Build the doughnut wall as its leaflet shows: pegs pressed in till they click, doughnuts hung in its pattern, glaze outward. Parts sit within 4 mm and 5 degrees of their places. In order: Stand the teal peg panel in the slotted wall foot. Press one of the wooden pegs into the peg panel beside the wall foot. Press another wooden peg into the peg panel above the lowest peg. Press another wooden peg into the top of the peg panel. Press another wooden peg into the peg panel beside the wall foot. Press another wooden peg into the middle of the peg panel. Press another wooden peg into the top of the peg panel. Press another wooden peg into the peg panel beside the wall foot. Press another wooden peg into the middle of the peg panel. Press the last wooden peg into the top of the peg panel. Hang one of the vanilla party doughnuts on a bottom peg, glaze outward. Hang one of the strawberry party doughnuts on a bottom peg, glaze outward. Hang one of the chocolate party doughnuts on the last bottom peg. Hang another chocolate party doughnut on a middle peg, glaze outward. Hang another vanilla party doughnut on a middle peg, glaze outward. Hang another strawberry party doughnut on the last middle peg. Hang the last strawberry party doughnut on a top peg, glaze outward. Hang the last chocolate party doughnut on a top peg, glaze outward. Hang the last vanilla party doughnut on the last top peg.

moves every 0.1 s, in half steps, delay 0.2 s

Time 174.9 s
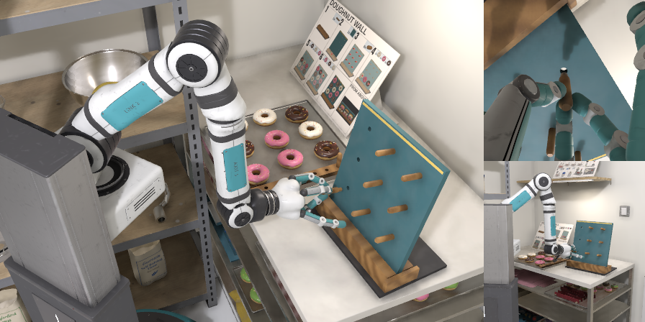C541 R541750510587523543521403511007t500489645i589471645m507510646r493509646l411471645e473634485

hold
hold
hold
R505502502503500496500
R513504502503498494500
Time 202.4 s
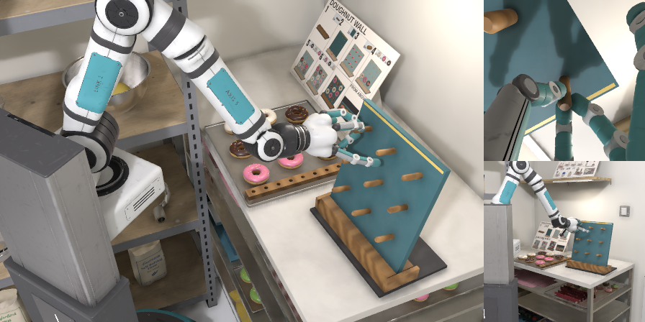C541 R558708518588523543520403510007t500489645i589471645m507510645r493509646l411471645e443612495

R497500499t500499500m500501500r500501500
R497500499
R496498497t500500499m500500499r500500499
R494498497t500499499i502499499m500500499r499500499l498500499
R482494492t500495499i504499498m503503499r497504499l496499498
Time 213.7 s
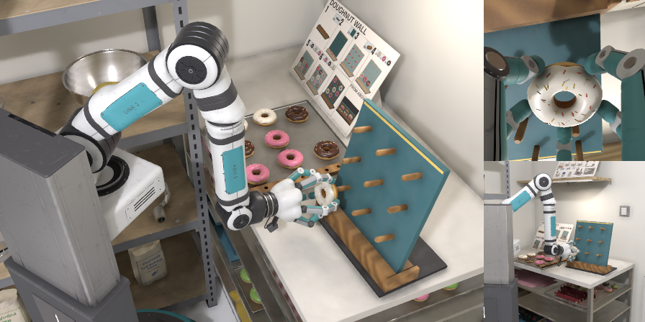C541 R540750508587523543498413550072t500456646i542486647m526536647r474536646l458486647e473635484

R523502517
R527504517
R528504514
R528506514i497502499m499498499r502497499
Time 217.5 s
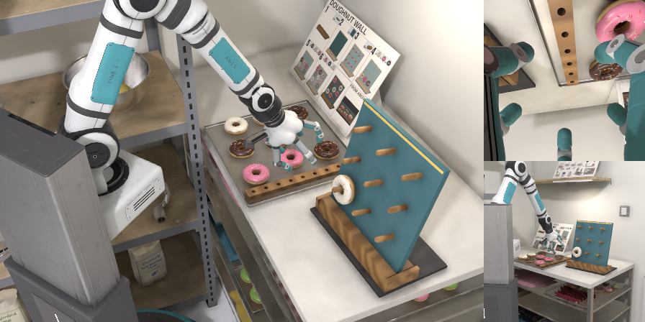C541 R528750552543588518557457570099t500442646i555482647m534547647r467547646l445482646e444614513

R492516557490514532500
R492514554490514532500
R493516551490514532500
R492522545493512529500
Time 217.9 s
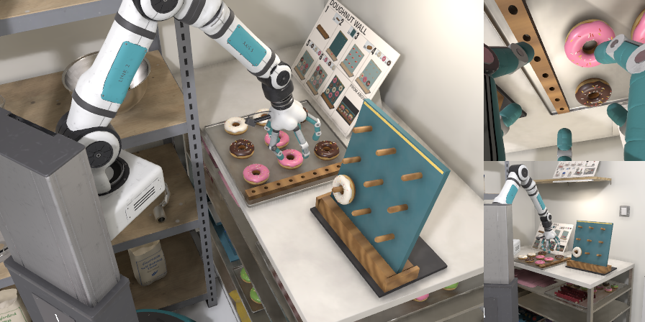C541 R526754565522597507572479566099t500442646i555482647m534547647r467547646l445482646e450620522

R493532538494510523500
R496536522497506515500
R498536510498504508500
R499522503
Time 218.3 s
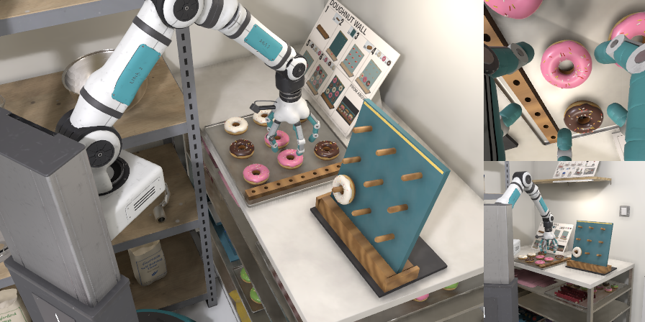C541 R524760574502600500580498560099t500442646i555482647m534547647r467547646l445482646e458629530

R497508499
hold
hold
hold
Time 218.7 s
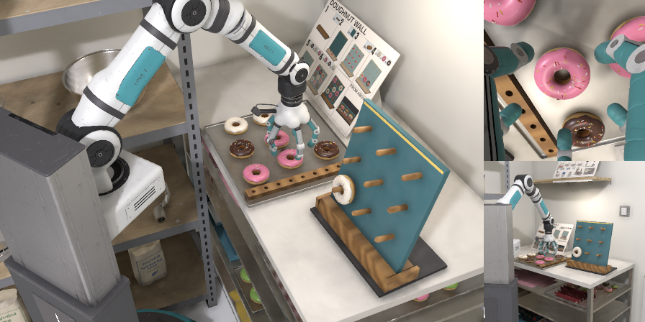C541 R524765575500600499581500559099t500442646i555482647m534547647r467547646l445482646e461633533

hold
R501498497
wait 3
R501518497t500504500i497501500m498497500r502497500l503501500
R500540496503500501500t500505500i495501500m497496500r503496500l505501500
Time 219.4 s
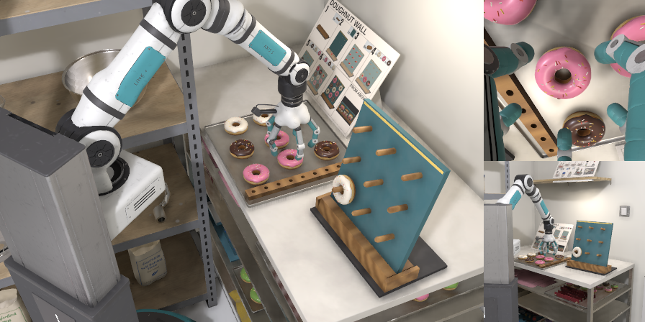C541 R524764575500600500581500559099t500442646i555482647m534547647r467547646l445482646e462633533

R500550496t500505500m497496500r503496500
R498546496t500505500i495501500m497496500r503496500l505501500
R498534496t500505500i495502500m497496500r503496500l505502500
R499520498t500505500i495502500m497496500r503496500l505502500
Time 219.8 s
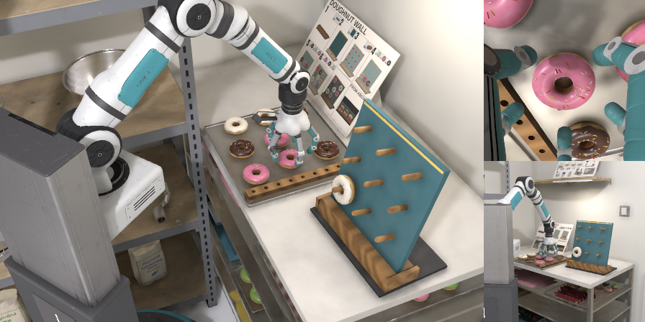C541 R525771575500600501581500559091t500446647i551483647m532544647r469543646l449483647e464637534

R499508498t500505500i495502500m497496500r503496500l505502500
Rt500505500i495502500m497496500r503496500l505502500
Rt500505500i495502500m497496500r503496500l505502500
Rt500505500i495502500m497496500r503496500l505502500
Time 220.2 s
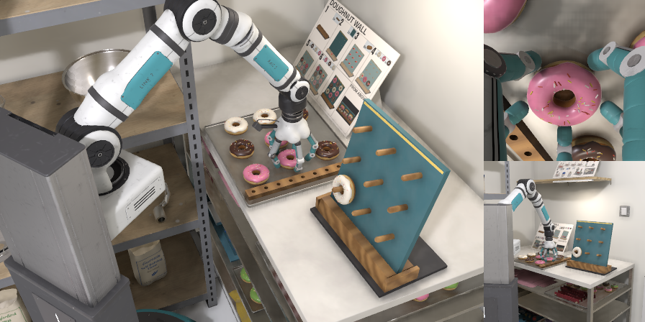C541 R525777574500600501581500559080t500452647i546485647m528539647r472539647l454485647e466640535

Rt500505500i495502500m497496500r503496500l505501500
Rt500502500i495502500m497496500r503496500l505501500
Rt500502499i497501499m498497499r502497499l503501499
Ri496501499
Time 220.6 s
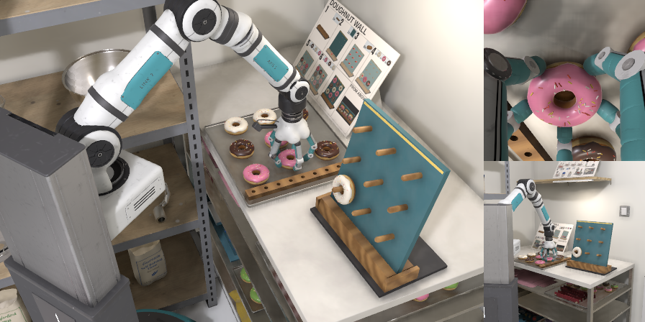C541 R524777574500600501581500559070t500458647i541487647m525535647r475535647l460487647e466640535

R499496498
R499480498i497501499
R500460496499500498500
R501442486501498493500
R503436471502494487500
R500448445503490480500
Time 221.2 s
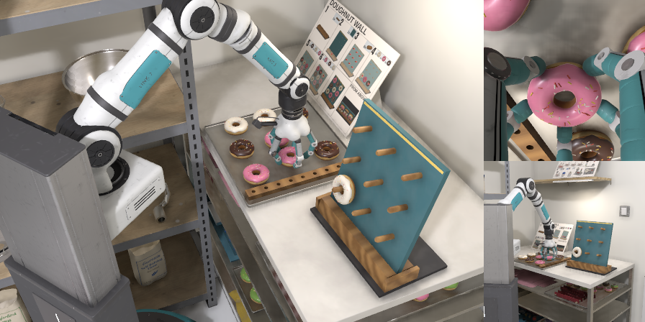C541 R525773574500600500581500559069t500458646i540487647m525535647r475535646l460487646e465637534

R499464426504486473500
R498478415506484469500
R496484412506484469500
R498486406508486468500
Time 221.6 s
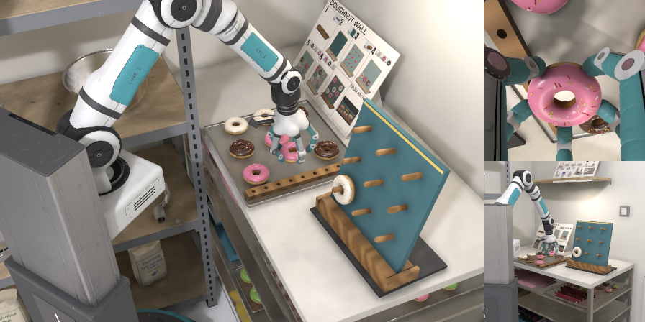C541 R525763564514599503576487564069t500458646i540487647m525535647r475535646l460487646e457626526

R499484405510486468500
R500484402510488468500
R505484402512490467500
R512484403514492467500
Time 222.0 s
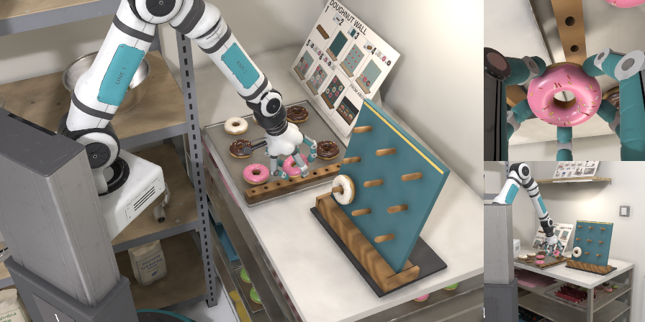C541 R526759545536592512562466571069t500458646i540487647m525535647r475535646l460487646e450617515

R519482404514494467500
R522484409514498467500
R525484412516498466500
R528486417517498468500
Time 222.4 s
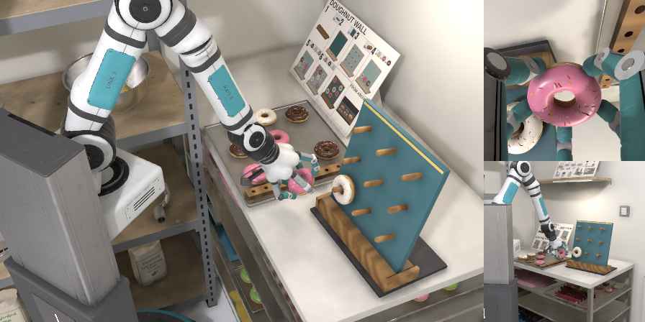C541 R528756525556580524547446570069t500458646i540487647m525535647r475534646l460487646e448615503

R533488421517498468500
R533488426516500466500
R532488428516500466500
R531490434514498467500
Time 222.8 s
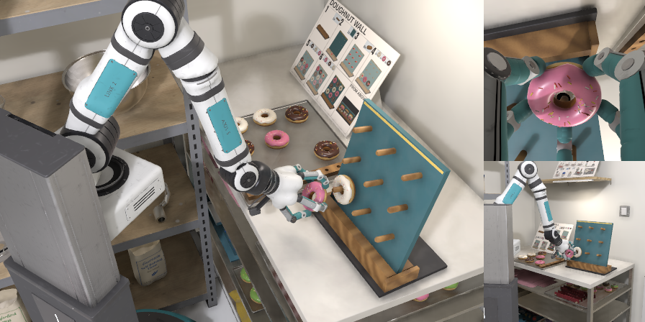C541 R534753507572561533531429563069t500458646i540487647m525535647r475534646l460487646e455619491

R531490438514498467500
R532494449514498470500
R534496462512498476500
R535500481507498483500
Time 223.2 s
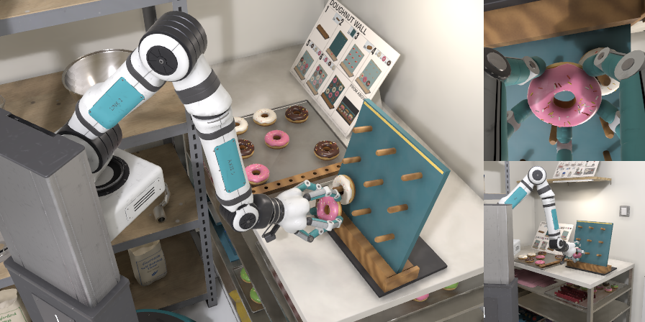C541 R541750493583538540512417555069t500458646i540487647m525535647r475534646l460487646e464628477

R535504497503500489500
R521504505
hold
hold
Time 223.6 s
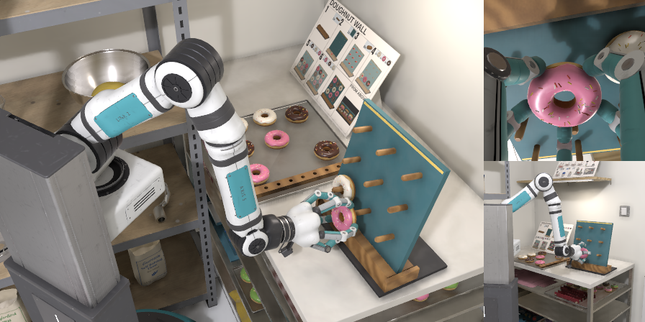C541 R549750488587524543500413550069t500458646i540487647m525535647r475534646l460487646e470636471

hold
hold
hold
hold
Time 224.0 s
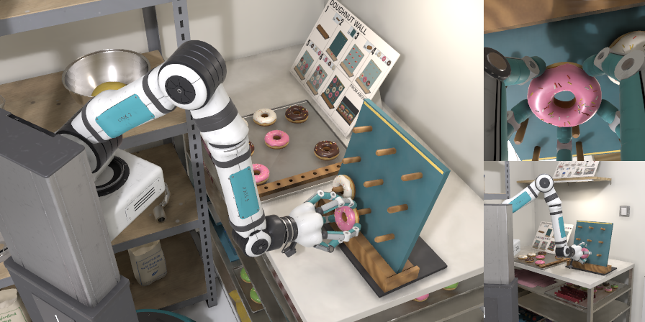C541 R550750488587524543499413550069t500458646i540487647m525535647r475534646l460487646e471637471

R497498504
hold
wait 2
R509498504499500498500
R522500511
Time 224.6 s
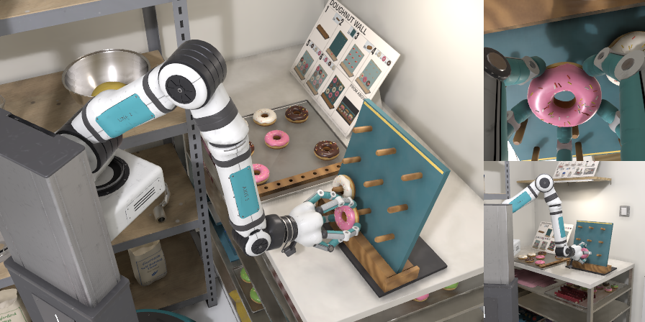C541 R550750488587524543499413550069t500458646i540487647m525535647r475534646l460487646e471637471

R528504514
R529504516
R529504516
R526506515
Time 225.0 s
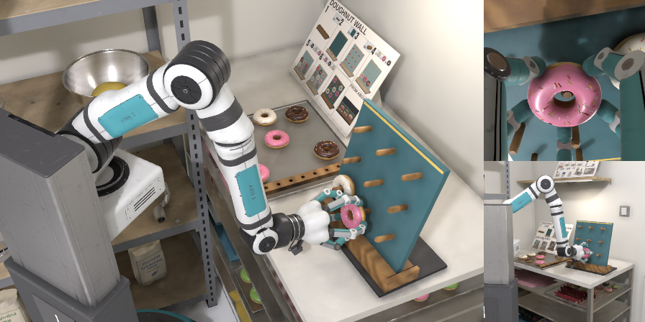C541 R555751490587523543499413550069t500458646i540487647m525535647r475534646l460487646e473638473

R524506515
R520506512
R514504509
R509502504
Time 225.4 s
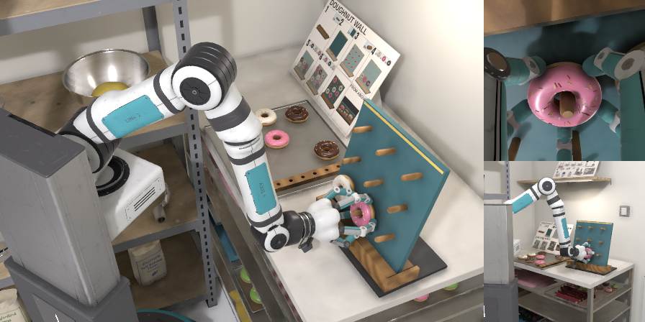C541 R561752493587523542499413550069t500458646i540487647m525535647r475534646l460487646e476641476

R504500503
hold
hold
R500500500t500501500i499500500m499499500r501499500l501500500
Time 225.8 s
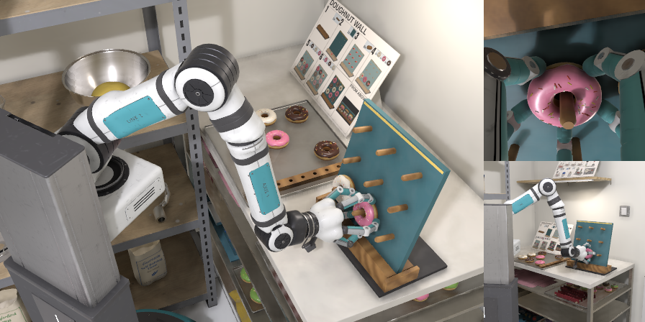C541 R563753494587523542499413550069t500458646i540487646m525535646r475534646l460487646e477642476

R500502500t500499500i500500501m500500501r500500501l500500501
R498500501i501500500m500501500r500501500l499500500
Rt500499500m501501500r499501500
R496496500t500499500i501500500l499500500
R494496497t500498500i501500500m501501500r499501500l498500500
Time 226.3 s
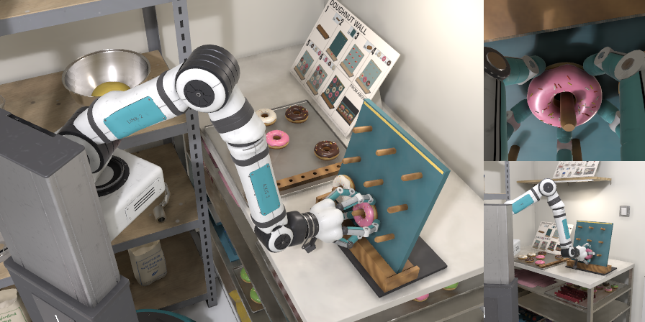C541 R563754494587523542499413550071t500457646i541487647m526535647r475535647l459487647e477642476

R490496494t500495500i505498500m503504500r497504500l495498500
R483494493t500492500i508497500m505507500r495507500l492497500
R471490488t500490500i511496500m506509500r493509500l490496500
R457488482t500491500i510497500m506508500r494508500l490497500
